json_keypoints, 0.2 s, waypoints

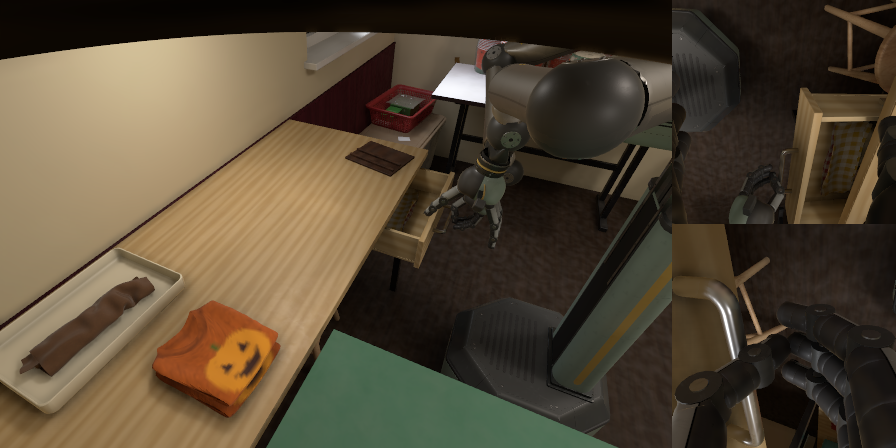R 364 -57 678, 42 0 -91, -91 0 -42, 0, tips 0 -5 144, 23 5 146, 0 9 148, -23 4 146. L 344 262 914, 15 0 -99, 99 -1 15, 126, tips 0 76 145, 23 -74 147, 0 -74 146, -23 -74 146. Base. Camera 331 966 1446, 32 -70 -64, -91 -42 1
{"right": {"points": [313.3, -56.1, 787.3, 372.8, -56.6, 682.6, 354.6, -56.6, 674.2], "thumb": [0.0, -4.8, 143.6], "index": [23.0, 5.0, 146.2], "middle": [0.0, 9.1, 147.8], "ring": [-23.0, 4.1, 146.3]}, "left": {"points": [325.8, 261.7, 1032.8, 415.9, 260.7, 925.0, 271.4, 262.5, 903.3], "thumb": [0.0, 75.9, 145.2], "index": [23.0, -74.1, 146.7], "middle": [0.0, -74.3, 146.1], "ring": [-23.0, -74.3, 146.1]}, "base": [0.0, 0.0, 0.000]}

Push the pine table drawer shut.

{"right": {"points": [339.4, -55.7, 786.8, 400.6, -56.3, 683.1, 382.6, -56.4, 674.4], "thumb": [0.0, -4.9, 143.2], "index": [23.0, 5.4, 146.5], "middle": [0.0, 5.0, 146.6], "ring": [-23.0, 4.5, 146.6]}, "left": {"points": [326.0, 262.2, 1032.7, 416.0, 261.2, 924.8, 271.5, 263.0, 903.2], "thumb": [0.0, 75.7, 145.3], "index": [23.0, -74.4, 146.3], "middle": [0.0, -74.2, 146.2], "ring": [-23.0, -74.2, 146.1]}, "base": [-0.2, 0.0, 0.000]}
